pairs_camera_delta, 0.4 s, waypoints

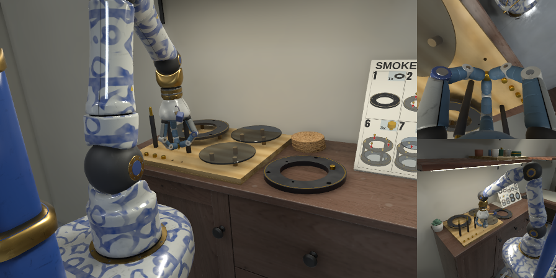R -87 24 1081, 9 94 33, -96 0 27, 8, tips 0 -11 132, 11 7 132, -10 6 133. Base. Camera 431, -9 -94 -33

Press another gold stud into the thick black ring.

position x=+90 y=-2 z=-31 rotation rx=-0.2 ry=+0.0 rz=+0.0 grip=+16 thumb thumb_x=+0 thumb_y=+25 thumb_z=-25 index index_x=-32 index_y=-18 index_z=-41 middle middle_x=+32 middle_y=-18 middle_z=-42 | base forward=+0 left=+0 turn_left=+0.0
